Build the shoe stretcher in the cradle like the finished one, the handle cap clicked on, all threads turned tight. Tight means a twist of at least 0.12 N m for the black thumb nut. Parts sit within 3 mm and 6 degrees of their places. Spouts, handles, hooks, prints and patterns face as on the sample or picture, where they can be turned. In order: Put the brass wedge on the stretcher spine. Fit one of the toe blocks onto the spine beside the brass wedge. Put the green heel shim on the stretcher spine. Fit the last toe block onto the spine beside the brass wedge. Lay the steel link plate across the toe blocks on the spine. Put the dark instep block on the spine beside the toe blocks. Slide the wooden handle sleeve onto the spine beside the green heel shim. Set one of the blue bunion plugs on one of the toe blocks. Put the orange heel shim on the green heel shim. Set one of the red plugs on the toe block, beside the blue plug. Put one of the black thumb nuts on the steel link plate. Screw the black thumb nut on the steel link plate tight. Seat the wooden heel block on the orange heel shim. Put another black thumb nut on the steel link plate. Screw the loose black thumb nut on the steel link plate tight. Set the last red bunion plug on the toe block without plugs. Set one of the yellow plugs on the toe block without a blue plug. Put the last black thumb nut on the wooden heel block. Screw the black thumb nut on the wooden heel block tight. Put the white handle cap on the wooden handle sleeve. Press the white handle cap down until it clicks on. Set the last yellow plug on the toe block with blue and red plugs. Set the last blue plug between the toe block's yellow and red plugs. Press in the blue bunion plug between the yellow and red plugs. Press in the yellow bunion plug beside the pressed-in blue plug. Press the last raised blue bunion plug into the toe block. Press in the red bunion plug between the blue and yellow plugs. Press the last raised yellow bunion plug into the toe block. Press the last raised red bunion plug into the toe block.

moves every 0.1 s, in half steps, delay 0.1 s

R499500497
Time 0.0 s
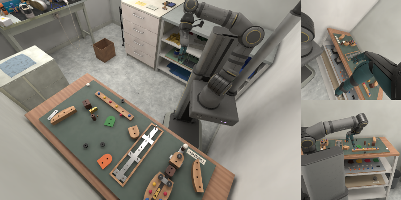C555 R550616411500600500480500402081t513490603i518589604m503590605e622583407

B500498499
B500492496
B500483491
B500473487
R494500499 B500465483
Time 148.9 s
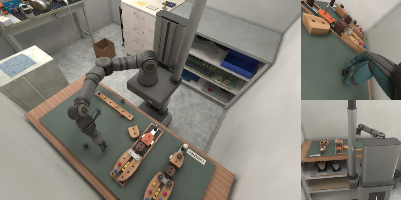C555 R451683308500600500563500423033t512516605i517562606m503561606e444640404

R500508500t500505500i500493500m500494500
R500504500t500505500i500493500m500494500
Rt500506500i500493500m500494500
Rt500505499i500492499m500494499
Rt500501499i500497499m500494499
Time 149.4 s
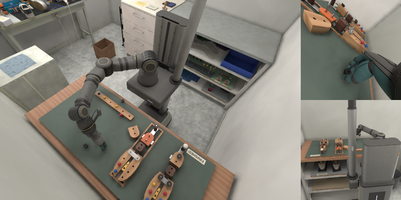C555 R451685308500600500563500423018t512522605i517552606m503552606e444641404

Rt501504499i500496499m500499499
Rt501510498i500494498m500499499
Rt501515497i500492498m501498499
R500498500i500491497
R502494499i499491497m500496499
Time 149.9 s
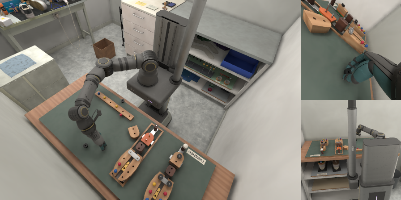C555 R451685308500600500563500423015t512523605i518550606m503551605e444641404

R506488498m500495498e499504496
R523474492t502512497
R542458484
R572440472
R597430463
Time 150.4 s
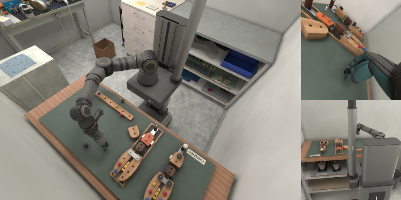C555 R456679306500600500563500423015t512523605i518550606m503551605e445640402

R618432457e523460454
R625444454
R627466453
R623486454
R605502460e536486448
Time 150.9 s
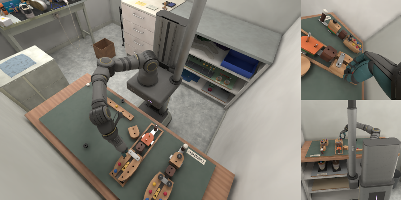C555 R483667296500600500563501423015t512523605i518550606m503551605e450631392

R585508469e529500457
R553508479
R530504490
R509502496
hold
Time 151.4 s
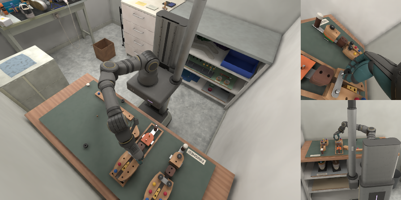C555 R498669290500600500563500423015t512523605i518550606m503551605e456629383

hold
hold
R500502500
R500504500502500499500
R500506500
R499506503501502497500
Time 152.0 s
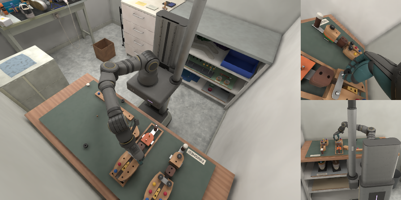C555 R498669290500600501563500423015t512523605i518550606m503551605e456629383

R499508503
R498508501
R500510500502500499500
R500510500
R498512501
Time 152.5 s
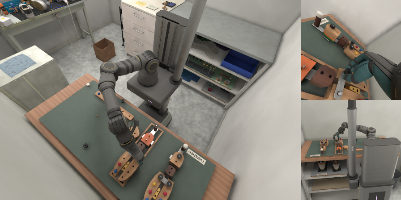C555 R498672290501600501563500422015t512523605i518550606m503551605e456630383

R498510501
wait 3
Rt501506498i500496498m500498499
Rt501500500i500499500m500499500
Rt500499500i500501500m500501500
Rt500499500i500502500m500502500
Rt500498500i500502500m500503500
Rt500497500i500503500m500503500
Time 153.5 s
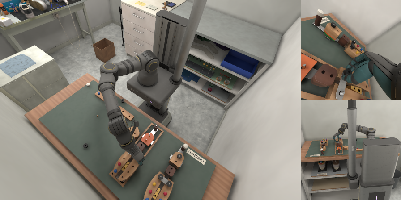C555 R498673290501600502563500422019t512521605i518552606m503553605e456631383

Rt500493500i500510500m500508500
Ri500510500m500509500
Rt501497500m500507500
hold
hold
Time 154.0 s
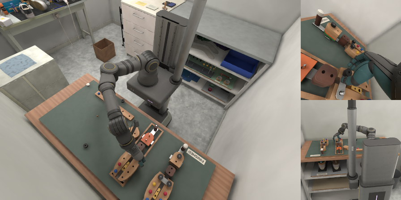C555 R498673290501600502563500422035t513515605i518563606m503563606e456631383

hold
R495498489498500501500
R488496470497500502500
R492496455
R507496452
R518498465498500501500
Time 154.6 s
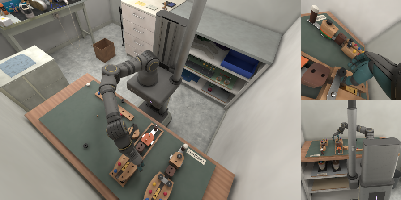C555 R497673285501600500563500422035t513516605i518563606m503563606e459631380

R516498485
R503498508
R488498525
R484498534
R496498541t501499500e472500530
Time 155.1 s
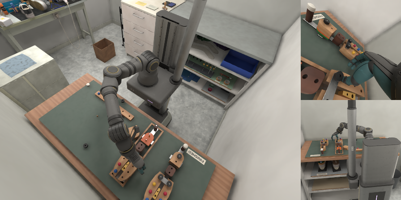C555 R498673284500600500563500422034t511517605i518563606m503563606e461631378

R514498536
R531500525
R538500507t503500500
R536500486t502501499i500499499
R524500470t502502499
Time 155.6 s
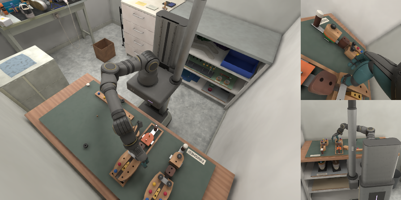C555 R502673289500600500563500422036t513514605i518563606m503563606e457630382

R505500461
R484500465t499503500
R466500477
R457500497t496500500
R460500516t496497501
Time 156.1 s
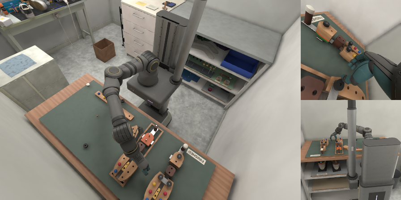C555 R502673282500600500563500422029t515521604i518562605m503563606e462631376

R473500532t497494501e471506529
R494500542t499493501
R512500537
R529500526t502497500
R536500508t503499500
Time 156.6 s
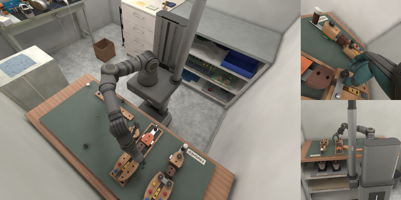C555 R499673289500600500563500422035t510514604i518562605m503563606e457631382

R537498488t503500500
R526498471t503501500
R507500460t502503500
R484500465t500504500
R465500475t497504500
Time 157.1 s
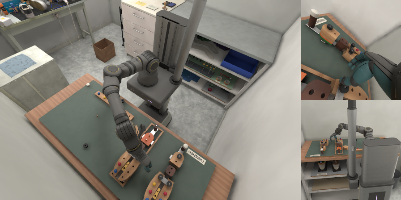C555 R505673284500600500563500422036t518514605i518562605m503563606e461630378

R455502496t495501500
R458502516t495498500
R471502533t496495501
R491500542t498493501e470500534
R511500538t500493501e477500527
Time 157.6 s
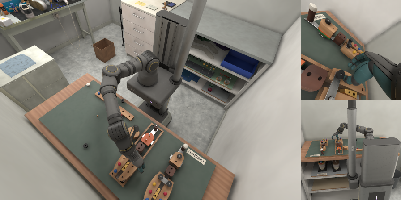C555 R498673285500600500563500422030t509519604i518562605m503563606e460631379

R529500526t503495501
R538498507t504497500
R536498486
R525500472t503501500
R505500461t502504500
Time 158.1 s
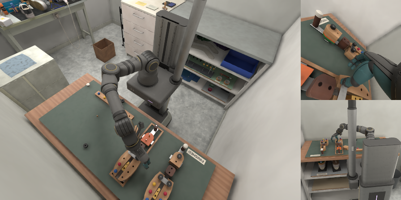C555 R505673287500600500563500422039t514511605i518562605m503563606e459630379

R484500465t500505500
R465500475t497505499
R455502496t494502499
R456500517t494498500
R471500533t495494501
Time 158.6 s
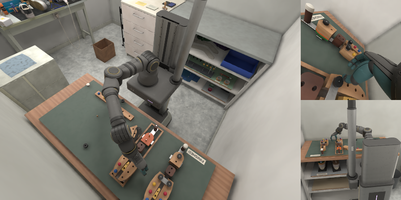C555 R500673282500600500563500422027t514522603i518562605m503563606e462631376

R491500542t498492501e470500534
R512500537t500493501
R528500525t503496501
R537498505
R536500486t504500500
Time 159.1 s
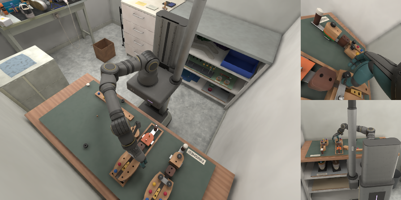C555 R501674289500600500563500422037t510513605i518562605m503563606e457631382

R525500472t503502500
R505500461t502504499
R484500465t499505499
R465500475
R456500495t493503500
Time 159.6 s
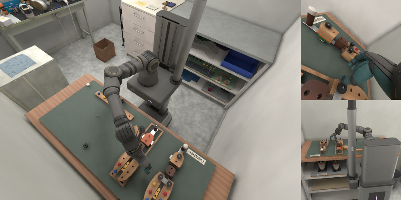C555 R504674283500600500563500422034t519516604i518562605m503563606e462631377

R455502515t493499500
R465504535t493495501e467508533
R479504549t492489502
R488504548501500502500t493481503
R491506534t496472505
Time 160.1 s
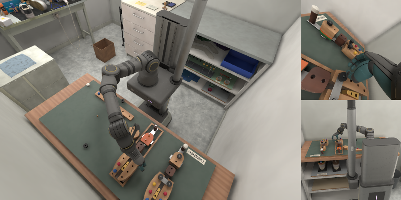C555 R499673287500600499563499422012t510538599i518562605m503563606e458631380

Rt500464507
Rt501458507
Rt502453506
Rt504448504
Rt506445502
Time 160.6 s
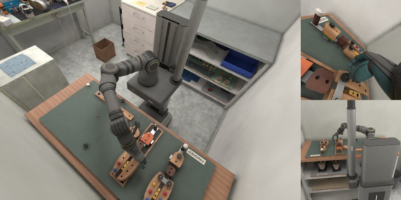C555 R499672288500600499563499423012t506538598i518562605m503563606e456631383

Rt512444501
Rt515444500
R483518518t516446499
R485518517t518447499
R490518514t520448499
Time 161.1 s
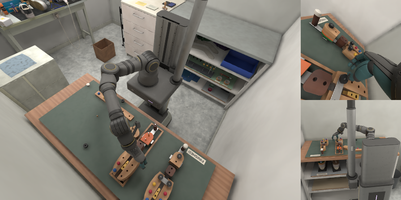C555 R499671288500600498563499423015t507535601i518562605m503563606e457630382

R495516508t519450499
R499514506t519451499
R502512503t516454499
R507510503t515457498
R507508503t515461498
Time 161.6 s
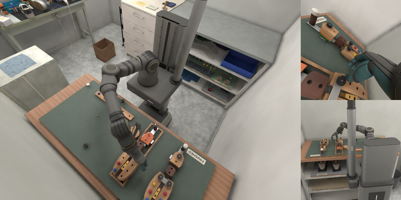C555 R500671285500600499563499423024t510526604i518562605m503563606e459630380

R508504502t514465498
R507500503t514469498
R505494504t513473498
R503488508t511477498
R493486512t508482497
